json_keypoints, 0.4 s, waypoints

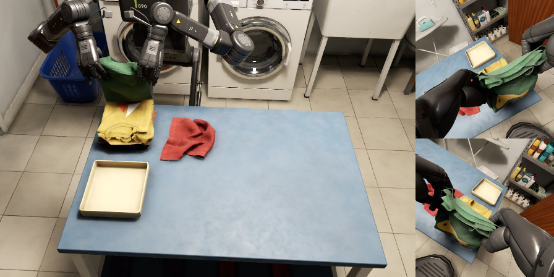R 460 -98 201, -18 23 -96, 97 18 -14, 2, tips 16 36 123, 22 53 126, 3 53 128, -12 42 118, -28 88 110. L 447 38 201, -13 -26 -96, -99 0 14, 0, tips 25 -59 117, 20 -74 125, 5 -37 120, -12 -55 121, -28 -84 110. Base. Camera 1505 367 1034, -68 -6 -73, -11 99 2
{"right": {"points": [481.2, -125.6, 316.0, 449.0, -100.3, 202.7, 470.5, -96.4, 199.6], "thumb": [15.8, 35.5, 123.1], "index": [21.8, 52.6, 126.4], "middle": [2.8, 52.5, 128.1], "ring": [-11.6, 41.8, 118.3], "little": [-28.1, 87.8, 109.7]}, "left": {"points": [463.1, 68.8, 316.0, 437.2, 38.1, 202.4, 457.0, 38.2, 199.7], "thumb": [24.8, -59.1, 116.6], "index": [19.9, -74.1, 124.8], "middle": [5.1, -37.3, 120.0], "ring": [-12.2, -55.4, 121.3], "little": [-27.8, -83.9, 109.8]}, "base": [0.0, 0.0, 0.000]}

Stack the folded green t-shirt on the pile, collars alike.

{"right": {"points": [564.9, -118.7, 272.5, 504.1, -96.7, 171.0, 522.0, -93.0, 163.0], "thumb": [21.4, 76.9, 99.4], "index": [17.5, 22.0, 110.4], "middle": [5.8, 33.0, 116.7], "ring": [-11.6, 41.9, 118.4], "little": [-28.0, 87.7, 109.4]}, "left": {"points": [545.0, 76.7, 272.8, 489.9, 42.4, 171.4, 508.2, 42.6, 163.3], "thumb": [22.0, -80.0, 100.8], "index": [20.6, -55.3, 120.4], "middle": [5.9, -34.0, 117.8], "ring": [-12.2, -55.2, 121.3], "little": [-27.7, -84.0, 109.8]}}
